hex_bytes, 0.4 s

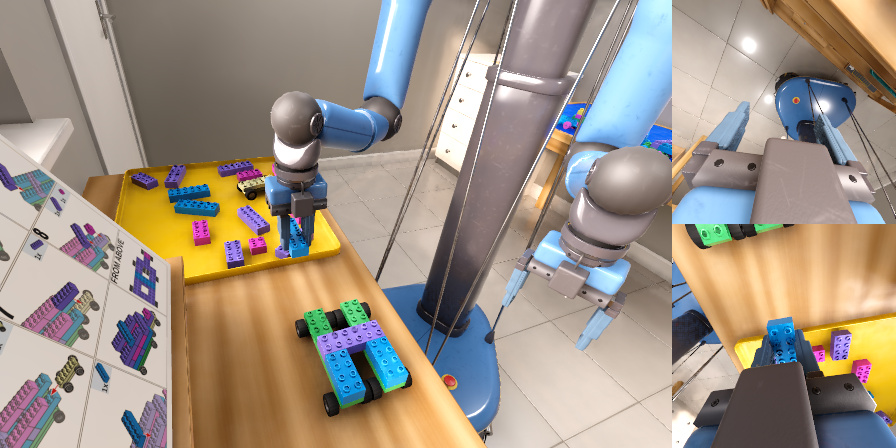R -47 389 504, -1 100 0, -93 0 -37, 31. L 336 378 339, 0 100 0, -71 0 70, 94. Base. Camera 472, 4 57 82, 100 -7 0

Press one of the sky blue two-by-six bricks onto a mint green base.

C7C82A7E17FE7F47F2FEF800800800800800800000800800800
